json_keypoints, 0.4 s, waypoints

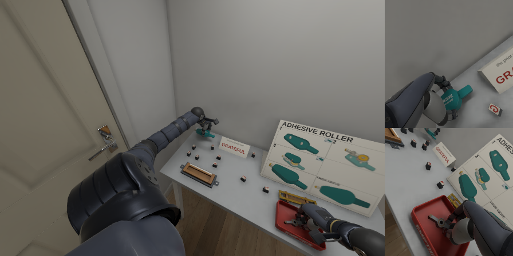R 545 -39 820, 0 0 -100, 65 76 0, 0, tips 16 36 124, 16 57 125, 7 45 63, -10 43 56, -22 41 51. L 573 552 862, 0 0 -100, -92 -39 0, 46, tips 12 -15 124, 24 -74 125, 6 -76 125, -10 -43 56, -22 -41 51. Camera 102 70 1435, 47 63 -63, 80 -60 0
{"right": {"points": [544.7, -39.4, 939.8, 538.7, -47.1, 819.8, 551.7, -31.7, 819.9], "thumb": [15.7, 36.0, 123.9], "index": [16.5, 57.5, 125.2], "middle": [6.5, 44.9, 62.8], "ring": [-10.1, 42.6, 55.6], "little": [-21.8, 41.5, 51.1]}, "left": {"points": [573.2, 552.4, 982.4, 542.8, 539.5, 862.5, 603.1, 565.2, 862.3], "thumb": [12.4, -14.6, 124.1], "index": [23.6, -74.4, 125.2], "middle": [5.9, -75.8, 124.8], "ring": [-9.9, -43.1, 56.2], "little": [-21.7, -41.4, 50.8]}}

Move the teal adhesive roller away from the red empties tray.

{"right": {"points": [544.5, -39.8, 939.8, 538.5, -47.5, 819.8, 551.5, -32.1, 819.9], "thumb": [16.9, 51.1, 118.8], "index": [19.1, 42.2, 119.1], "middle": [6.5, 44.4, 63.1], "ring": [-10.3, 42.9, 55.2], "little": [-21.4, 41.5, 51.2]}, "left": {"points": [573.7, 556.2, 968.1, 550.5, 547.1, 848.0, 597.4, 567.0, 848.3], "thumb": [18.8, -62.6, 106.4], "index": [20.9, -50.3, 118.4], "middle": [5.3, -52.0, 115.9], "ring": [-10.1, -42.9, 56.0], "little": [-21.4, -41.4, 50.7]}}
